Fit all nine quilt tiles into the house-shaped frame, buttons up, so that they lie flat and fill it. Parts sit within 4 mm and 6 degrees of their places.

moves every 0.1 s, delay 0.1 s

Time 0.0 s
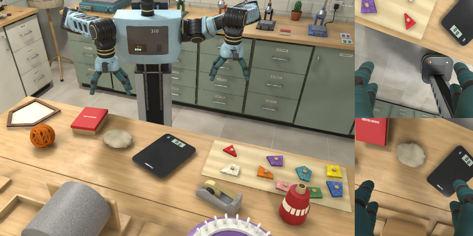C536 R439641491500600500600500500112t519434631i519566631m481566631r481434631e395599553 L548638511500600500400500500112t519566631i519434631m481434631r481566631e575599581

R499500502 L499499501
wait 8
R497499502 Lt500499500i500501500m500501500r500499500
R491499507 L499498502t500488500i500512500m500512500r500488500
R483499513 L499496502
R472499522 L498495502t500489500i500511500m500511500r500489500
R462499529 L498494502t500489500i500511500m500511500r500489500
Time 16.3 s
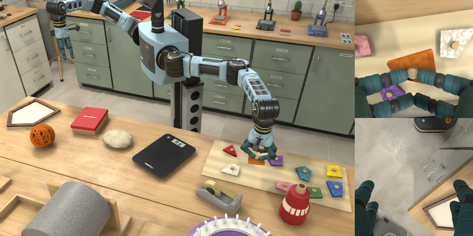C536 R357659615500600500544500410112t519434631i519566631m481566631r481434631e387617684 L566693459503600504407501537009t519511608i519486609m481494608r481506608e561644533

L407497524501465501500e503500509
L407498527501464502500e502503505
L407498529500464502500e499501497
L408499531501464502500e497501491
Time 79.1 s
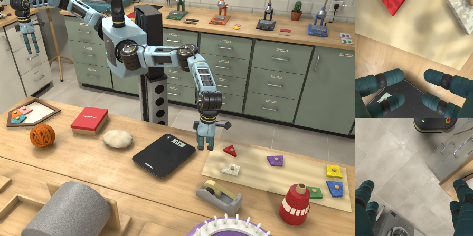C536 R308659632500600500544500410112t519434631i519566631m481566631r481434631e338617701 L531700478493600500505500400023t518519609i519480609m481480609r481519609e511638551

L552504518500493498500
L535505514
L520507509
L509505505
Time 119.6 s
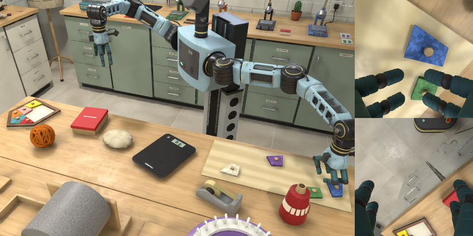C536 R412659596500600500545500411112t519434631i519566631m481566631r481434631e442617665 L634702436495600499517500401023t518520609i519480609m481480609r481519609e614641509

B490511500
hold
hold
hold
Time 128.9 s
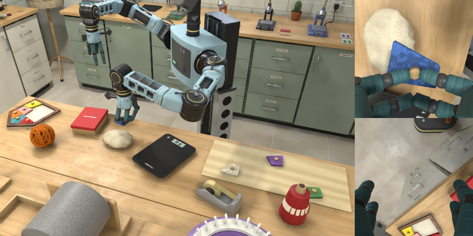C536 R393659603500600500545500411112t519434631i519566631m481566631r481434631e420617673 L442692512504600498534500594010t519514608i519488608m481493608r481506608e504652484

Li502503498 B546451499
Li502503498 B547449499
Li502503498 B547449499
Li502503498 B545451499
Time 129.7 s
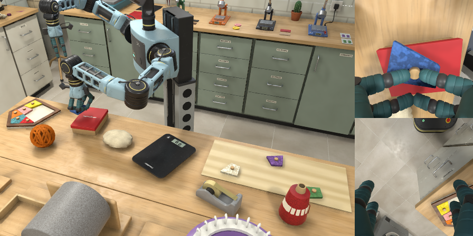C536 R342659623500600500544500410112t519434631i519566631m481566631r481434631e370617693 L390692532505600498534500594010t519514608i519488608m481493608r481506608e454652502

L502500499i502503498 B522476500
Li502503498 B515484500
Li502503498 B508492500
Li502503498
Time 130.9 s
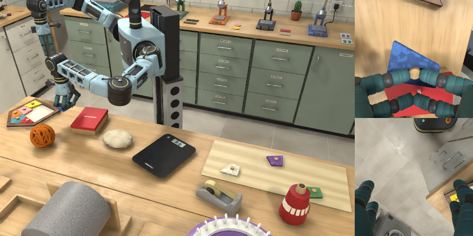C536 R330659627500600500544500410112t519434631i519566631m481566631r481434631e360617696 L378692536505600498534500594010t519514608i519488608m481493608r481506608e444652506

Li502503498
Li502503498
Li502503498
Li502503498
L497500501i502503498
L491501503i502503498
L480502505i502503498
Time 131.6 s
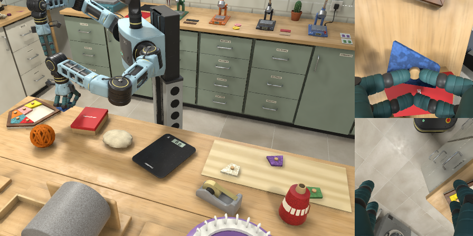C536 R330659627500600500544500410112t519434631i519566631m481566631r481434631e360617696 L377692536505600498534500594010t519514608i519488608m481493608r481506608e443652507

L469504508i502503498
L454506509i502503498
L442509510i502503498
L436512510i502503498
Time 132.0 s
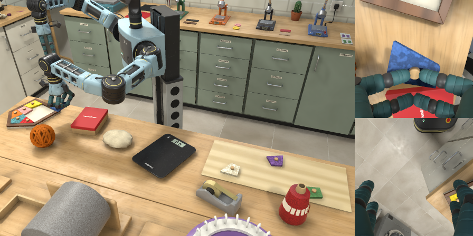C536 R330659627500600500544500410112t519434631i519566631m481566631r481434631e360617696 L366694539505600499534499594010t519514608i519488608m481493608r481506608e431652513

L437515509i502503498
L446518507i502503498
L459520505i502503498
L473519502i502503498
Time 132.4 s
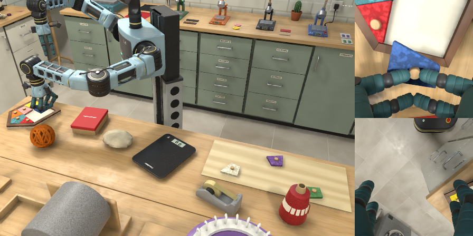C536 R330659627500600500544500410112t519434631i519566631m481566631r481434631e360617696 L346699541506600499534499594010t519514608i519488608m481493608r481506608e416652527

L486516501i502503498
L494511500i502503498
Li502503498
Li502503498
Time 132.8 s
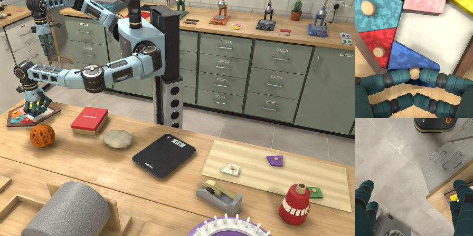C536 R330659627500600500544500410112t519434631i519566631m481566631r481434631e360617696 L340704542505600498534500594010t519514608i519488608m481493608r481506608e413653531

Li502503498
Li502503498
Li502503498
L502501500i502503498
L501504498500503500500i502503498
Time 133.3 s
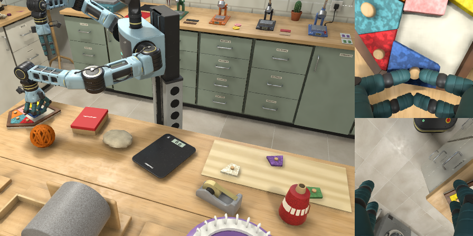C536 R330659627500600500544500410112t519434631i519566631m481566631r481434631e360617696 L340705542505600498534500594010t519514608i519488608m481493608r481506608e413653531

L501509497500505500500i502503498
L501512498i502503498
L501513499i502503498
L501510499i502503498
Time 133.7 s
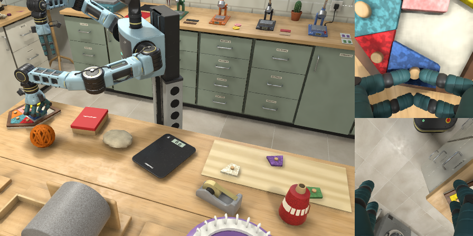C536 R330659627500600500544500410112t519434631i519566631m481566631r481434631e360617696 L340708541505600498538500592010t519514608i519488608m481493608r481506608e413655531

L502506498i502503498
L502503497i502503498
L502501496i502503498
L502501497i502503498
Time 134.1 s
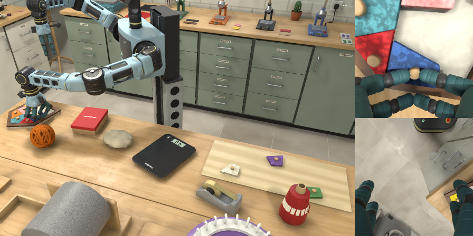C536 R330659627500600500544500410112t519434631i519566631m481566631r481434631e360617696 L340710540505600498539500592010t519514608i519488608m481493608r481506608e414655531

L502502498i502503498
Li502503498
Li502503498
Li502503498
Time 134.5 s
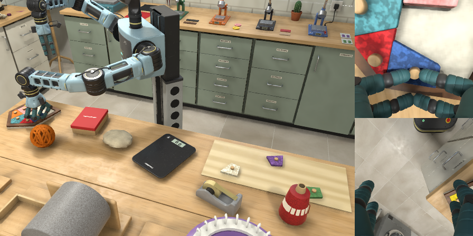C536 R330659627500600500544500410112t519434631i519566631m481566631r481434631e360617696 L340710540505600498539500592010t519513608i519488608m481493608r481506608e414656531

Li502503498
Li502503498
Li502503498
Lt500499500i501501499m500501499r500499499
L502499500t500501500i500499500m500499500r500501500
L502498500t500503500i500498500m500497500r500503500
Lt500505500i500496500m500495500r500504500
L502493500t500507500i500493500m500489500r500511500
L502486500t500504501m500490501r500510501
L510476502500496500500t500501501i500496501r500508501
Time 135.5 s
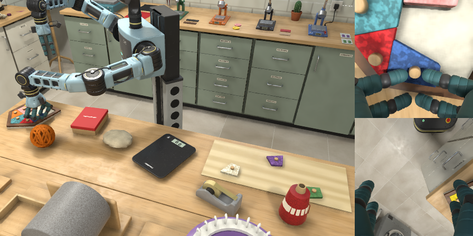C536 R330659627500600500544500410112t519434631i519566631m481566631r481434631e360617696 L340709540505600498538500592021t519520608i519483608m481486608r481513608e414655531

L522469504500491500500
L542469503500481500500
L563474499500471500500r500501500
L578483492501462499500r500501500
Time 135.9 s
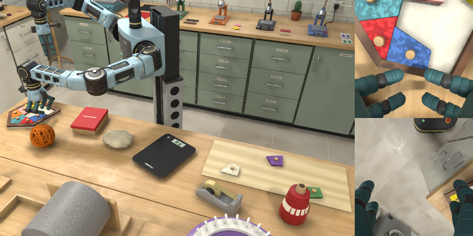C536 R330659627500600500544500410112t519434631i519566631m481566631r481434631e360617696 L348700541504600498526501597023t519519609i519480609m481481609r481519609e422653520

L585489486501458499500
L586494480501456498500
L584496476501455498500
L582498474501454498500
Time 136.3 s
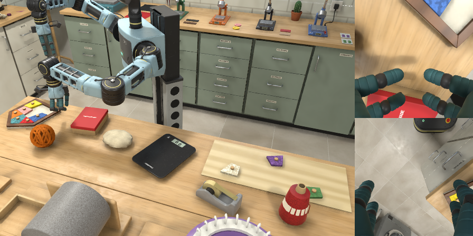C536 R330659627500600500544500410112t519434631i519566631m481566631r481434631e360617696 L375696536503600500479500598023t519519609i519480609m481481609r481519609e446655505

L581498472502454498500
L579499470501454498500
L578500469501455498500
L577500468501455498500
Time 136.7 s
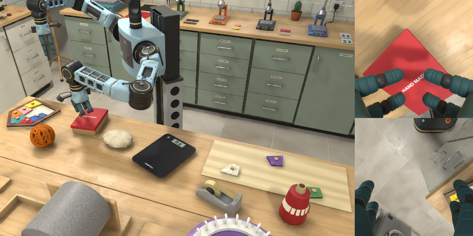C536 R330659627500600500544500410112t519434631i519566631m481566631r481434631e360617696 L401696526502600503433499574023t519519609i519480609m481481609r481519609e476652501

L577500468501455498500
L576500467501454498500
L575500466501454498500
L575501465500454499500e572477550
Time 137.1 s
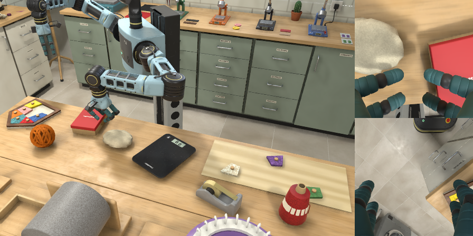C536 R330659627500600500544500410112t519434631i519566631m481566631r481434631e360617696 L426696515501600505405499531023t519519609i519480609m481481609r481519609e506643511

L575500464500455499500e564481555
L575500464500455499500e553485556
L576500463500455499500e542488554
L576500463500454499500
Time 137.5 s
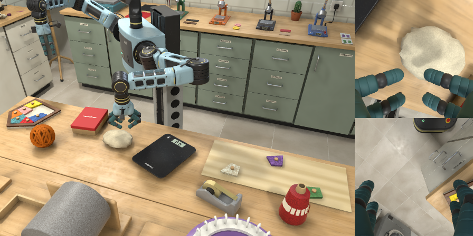C536 R330659627500600500544500410112t519434631i519566631m481566631r481434631e360617696 L450697503498600505402499479023t519519609i519480609m481481609r481519609e525637529

L577500463500455499500
L578500462500455499500
L579500462500455499500e514495532
L580500462499454499500e509497523
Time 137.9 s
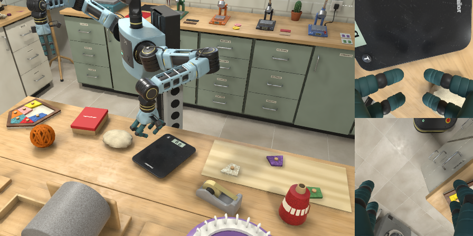C536 R330659627500600500544500410112t519434631i519566631m481566631r481434631e360617696 L476697490495600505425500434023t519519609i519480609m481481609r481519609e532634543

L581501462499454499500e506499516
L583501462499454498500e502499506
L584501462500455498500e500501500
L584501463500455498500
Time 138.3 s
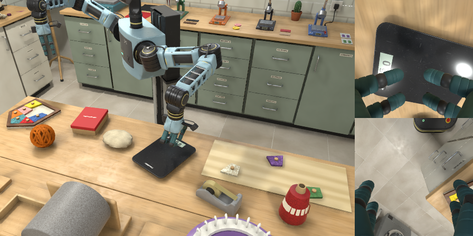C536 R330659627500600500544500410112t519434631i519566631m481566631r481434631e360617696 L502697477494600502469500405023t519519609i519480609m481481609r481519609e534635546

L585502463499455499500
L582504463499456499500
L578505464499459498500
L566508467499465498500
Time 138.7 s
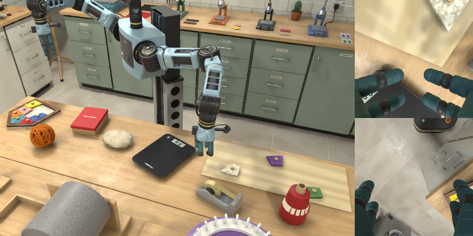C536 R330659627500600500544500410112t519434631i519566631m481566631r481434631e360617696 L529698464493600500519501402023t519519609i519480609m481481609r481519609e531636539

L553511472499472498500
L535513480499480498500
L520512488
L509509495
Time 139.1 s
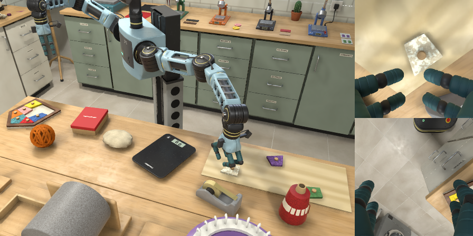C536 R330659626500600500544500410112t519434631i519566631m481566631r481434631e360617696 L546702455493600498548502413023t519519609i519480609m481481609r481519609e525641528

L504505499499498498500
hold
hold
hold
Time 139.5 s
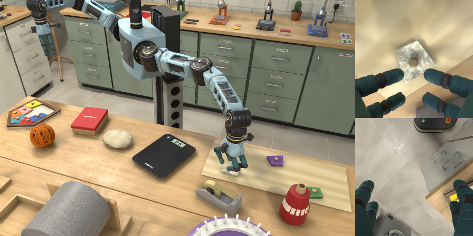C536 R330659627500600500544500410112t519434631i519566631m481566631r481434631e360617696 L547704455495600498551500414023t519519609i519480609m481481609r481519609e525642528

hold
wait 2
L500499502
hold
hold
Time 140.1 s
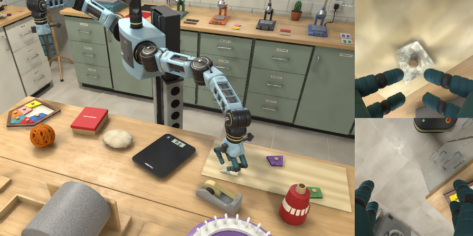C536 R330659627500600500544500410112t519434631i519566631m481566631r481434631e360617696 L547704455496600498551500414023t519519609i519480609m481481609r481519609e525641528

hold
L500505502
L500511502
L500516502
L500516502e501511500
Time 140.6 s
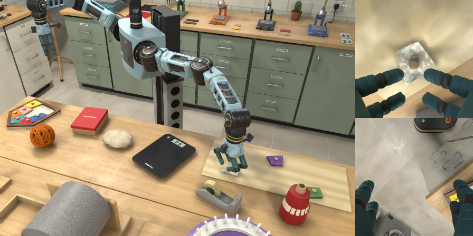C536 R330659627500600500544500410112t519434631i519566631m481566631r481434631e360617696 L547706455496600497551500414023t519519609i519480609m481481609r481519609e525642528

L500514501
L501511501
hold
hold
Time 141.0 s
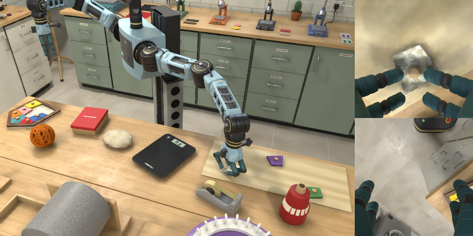C536 R330659627500600500544500410112t519434631i519566631m481566631r481434631e360617696 L547711455495600498551500414023t519519609i519480609m481481609r481519609e525645528

hold
L501502501
Lt500501501
hold
Lt499496500i500505500m500505500r500495500
hold
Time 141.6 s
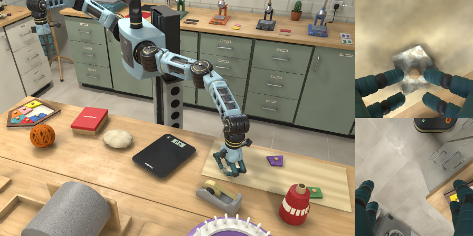C536 R330659627500600500544500410112t519434631i519566631m481566631r481434631e360617696 L547711455496600498551500414022t519519608i519481609m481482609r481519609e525645528

Lr500495500
Lt500496501i500504501m500505500r500495500
Lt500496501i500504501m500505500r500495500
Lt500500501i500504501r500495500
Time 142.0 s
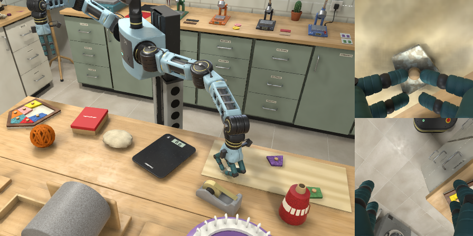C536 R330659627500600500544500410112t519434631i519566631m481566631r481434631e360617696 L547711455496600498551500414011t518513608i519487608m481488609r481512609e525645528

Lt500502501i500499501m500505500r500495500
Lm500505500r500495500
Lr500495500
Li500500501m500501500r500499500
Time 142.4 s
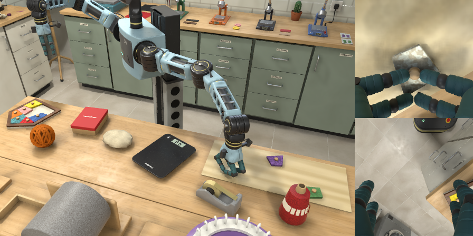C536 R330659627500600500544500410112t519434631i519566631m481566631r481434631e360617696 L547711455496600498551500414011t518514608i519487608m481493609r481507609e525645528

Lt500499499i500503499m500501498r500499498
Lt500498499i500504498m500502497r500498497
hold
Li500503499
Lm500502499
hold
L501497501
L500489501
L498478503500501500500
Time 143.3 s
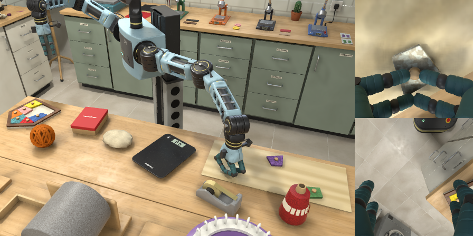C536 R330659627500600500544500410112t519434631i519566631m481566631r481434631e360617696 L547711455496600498551500414010t518514608i519488608m481493607r481506608e525645528

L493466506500503500500
L481463512500508500500
L467468518500514500500
L450478526500521501500
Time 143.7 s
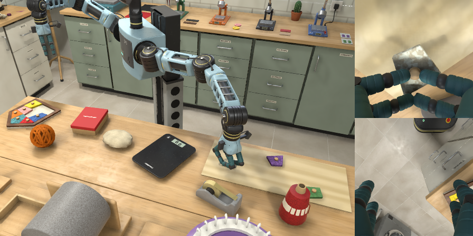C536 R330659627500600500544500410112t519434631i519566631m481566631r481434631e360617696 L542700457496600498544500410010t518514608i519488608m481493607r481506608e528638533

L435487532500528501500e516488534
L425493537500532501500
L419495539500534501500
L418496540501535501500
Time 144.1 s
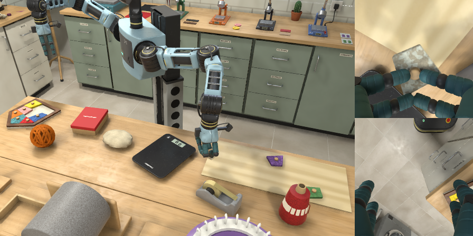C536 R330659627500600500544500410112t519434631i519566631m481566631r481434631e360617696 L519697468496600498512499401010t518514608i519488608m481493607r481506608e533634544

L418496541501535502500e503497510
L420496541502535502500e501500502
L421496541501535501500e498502494
L422496541501535501500e495503486
